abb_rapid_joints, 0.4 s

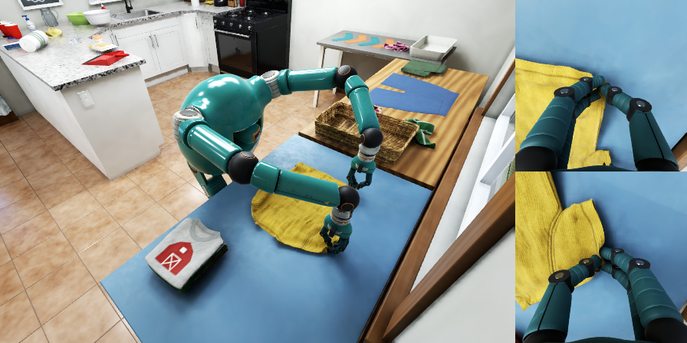R joints 115 36 -96 48 106 -77 32, 667 -130 802, 0 -1 -100, 100 3 0, 0, tips 0 -7 145, 12 5 147, -12 5 147. L joints 126 52 -111 78 -67 67 50, 601 171 823, 0 1 -100, 100 10 0, 0, tips 0 6 146, 12 -3 148, -12 -5 148. Torso joints 387. Base. Camera 822 -640 1574, -52 54 -66, 73 68 -3
T_ROB_R: MoveAbsJ [115.1,35.9,-95.6,47.5,106.0,-77.0,32.4], vmax, fine, tool0;
T_ROB_R: g_MoveTo 0.0;
T_ROB_R: Set_thumb [0.0,-7.0,145.4];
T_ROB_R: Set_index [11.5,4.6,147.3];
T_ROB_R: Set_middle [-11.5,5.5,146.8];
T_ROB_L: MoveAbsJ [125.5,52.1,-110.7,77.9,-67.3,66.6,49.7], vmax, fine, tool0;
T_ROB_L: g_MoveTo 0.0;
T_ROB_L: Set_thumb [0.0,6.1,146.3];
T_ROB_L: Set_index [11.5,-3.2,147.6];
T_ROB_L: Set_middle [-11.5,-5.5,147.6];
Set_torso [386.7];
Set_base [0.0,0.0,0.0];

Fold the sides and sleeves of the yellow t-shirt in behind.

T_ROB_R: MoveAbsJ [118.4,39.2,-97.3,53.5,107.3,-76.8,35.2], vmax, fine, tool0;
T_ROB_R: Set_thumb [0.0,18.4,129.7];
T_ROB_R: Set_index [11.5,-16.3,135.5];
T_ROB_R: Set_middle [-11.5,-14.2,136.1];
T_ROB_L: MoveAbsJ [125.9,52.7,-110.5,78.6,-67.5,67.1,48.4], vmax, fine, tool0;
T_ROB_L: Set_thumb [0.0,-20.7,129.9];
T_ROB_L: Set_index [11.5,18.8,135.3];
T_ROB_L: Set_middle [-11.5,17.0,135.9];
